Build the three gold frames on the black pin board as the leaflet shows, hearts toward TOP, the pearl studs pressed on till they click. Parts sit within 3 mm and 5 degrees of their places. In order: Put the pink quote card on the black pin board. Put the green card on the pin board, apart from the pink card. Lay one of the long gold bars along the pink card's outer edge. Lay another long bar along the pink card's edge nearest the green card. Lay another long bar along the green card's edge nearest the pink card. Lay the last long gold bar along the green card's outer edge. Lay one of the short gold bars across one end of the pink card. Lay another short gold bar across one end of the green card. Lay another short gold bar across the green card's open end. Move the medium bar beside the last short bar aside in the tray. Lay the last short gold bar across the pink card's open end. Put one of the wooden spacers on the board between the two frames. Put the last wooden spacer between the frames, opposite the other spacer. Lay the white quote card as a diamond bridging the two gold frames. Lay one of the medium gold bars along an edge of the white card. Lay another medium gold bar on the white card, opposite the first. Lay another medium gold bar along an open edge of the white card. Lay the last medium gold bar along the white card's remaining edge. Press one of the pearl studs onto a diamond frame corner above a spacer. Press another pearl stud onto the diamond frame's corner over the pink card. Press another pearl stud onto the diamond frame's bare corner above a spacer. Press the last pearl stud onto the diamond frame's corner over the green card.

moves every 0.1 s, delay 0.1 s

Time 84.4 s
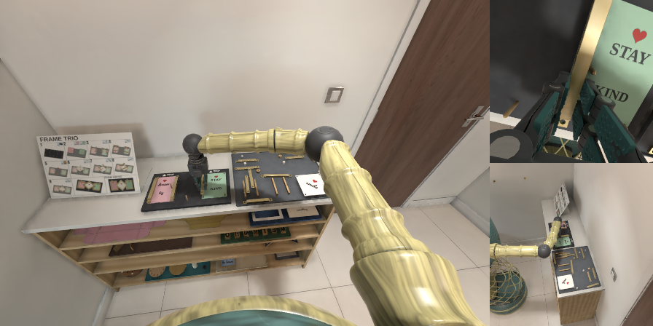C540 R451665405500600500599500512015e563584371 E491540

R501500500
R501500500
hold
hold
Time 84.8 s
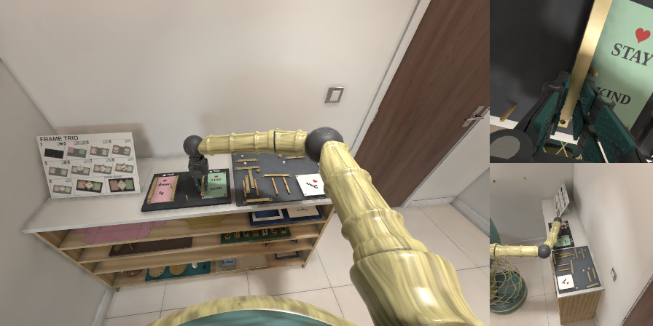C540 R451666405500600500599500511015e563584371 E491540

R499500499
R500502498
R500503499
R500504500
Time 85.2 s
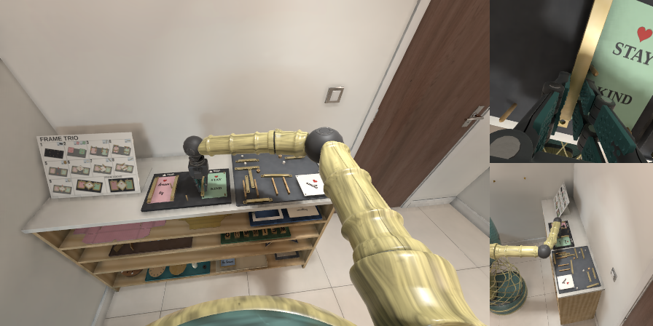C540 R451667404500600500599500511015e563585371 E491540

R500504500
R500505499
R500506499
R499507500
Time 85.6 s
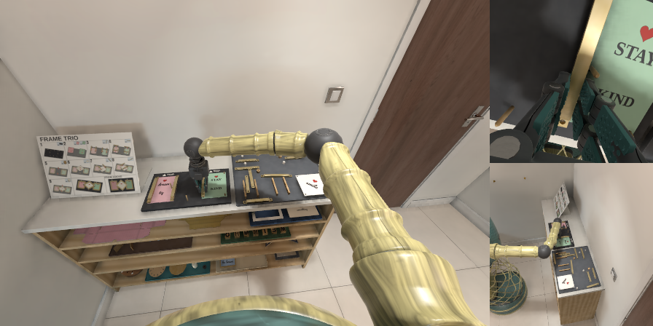C540 R451669404500600500599500511015e563585371 E491540

R499505500
hold
hold
hold
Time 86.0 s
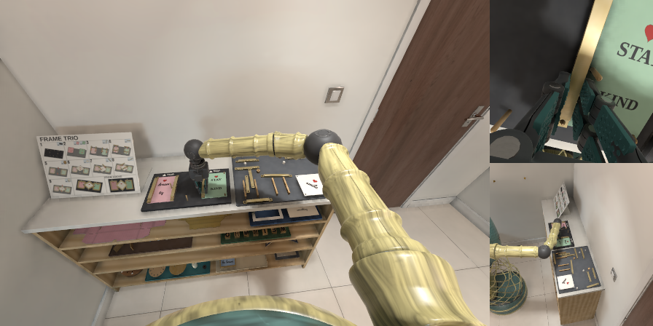C540 R451670404500600500599500511015e563586371 E491540

R500500500500500500510
hold
hold
hold
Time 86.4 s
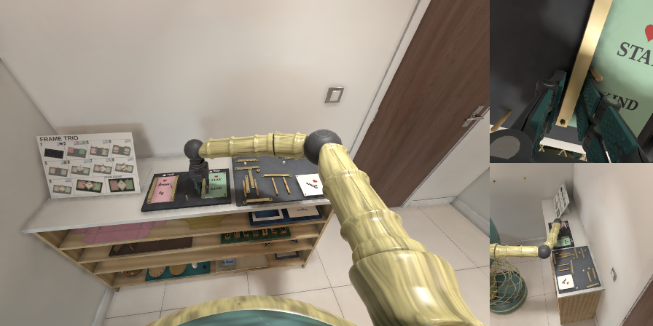C540 R451670404500600500599500511025e563586371 E491540

R500498500
R500493500
R500485499
R500474499
R502465500500501499500
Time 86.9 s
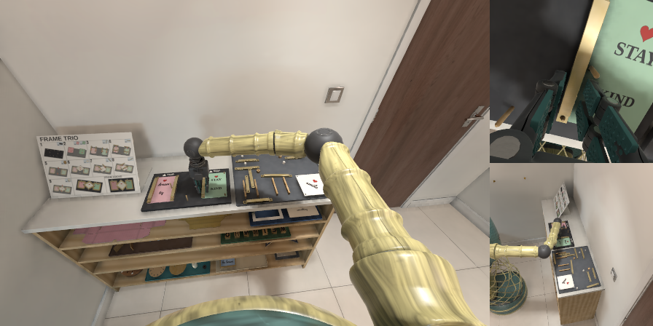C540 R451667404500600500599500511025e563585371 E491540

R507467503500504499500e509484501
R514477505500508500495e516491500
R524489508500513500500
R530496510500516500500
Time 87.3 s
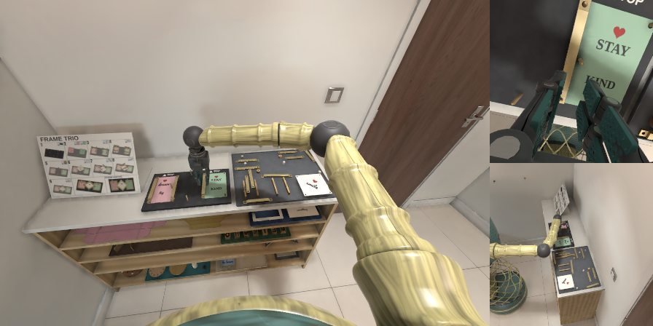C540 R454655405500600501600500505022e567579371 E491540

R532500510499517500500
R532501510499518500500
R534502511500519500500
R536502512500519499500e528501494
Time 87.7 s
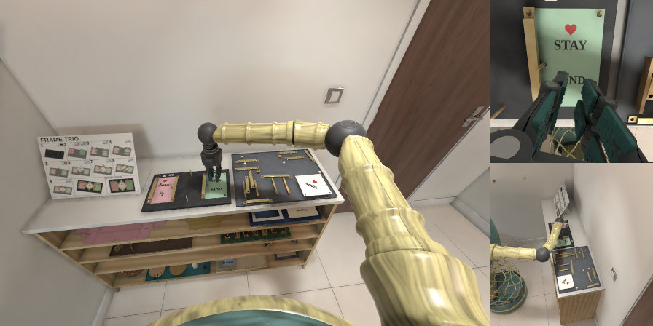C540 R468655410500600500598500479020e579578369 E491540

R536502511500519499500e528502493
R534502511500519500500e526502493
R534501511500519500500e527500492
R535502511500519500500e525502492
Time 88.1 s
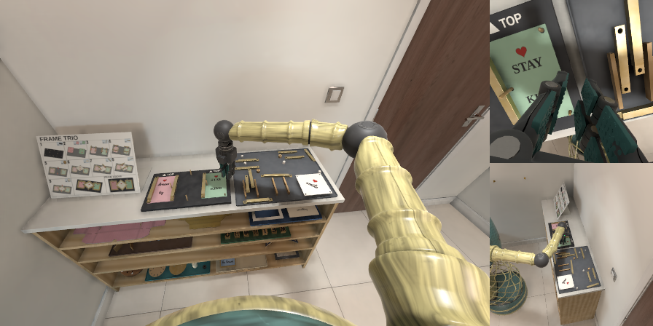C540 R483654415500600501587500451020e591577366 E491540

R534502511500519499500
R534502511500519499500
R534503511500519500500
R534502511500519500500
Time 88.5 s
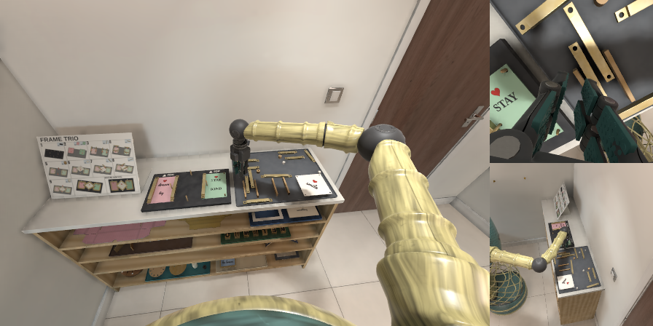C540 R497656419501600500572500431020e602578363 E491540

R534501511500518500500
R534501511500518500500e520502491
R534502511500519500500e522503489
R534502511500519500500e518502491
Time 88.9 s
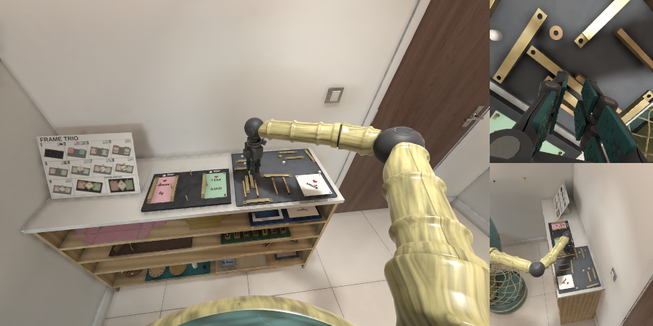C540 R514656425500600500546500411020e612577359 E491540

R535501512500519499500e517500491
R533502510500518499500e516501491
R530503510501517500500e517502490
R528506509501515500500
